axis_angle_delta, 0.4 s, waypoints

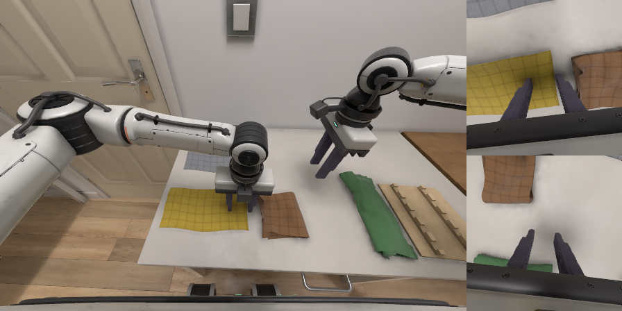R 424 -245 902, 0 0 -100, 100 -3 0, 40. L 345 -19 813, 0 3 -100, -3 -100 -3, 48. Base. Head 0 48. Camera 148 0 1260, 67 0 -74, 0 -100 0

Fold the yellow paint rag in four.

right position: 0.0 0.0 0.0
left position: 0.0 0.6 -0.2; gripper: 4.0
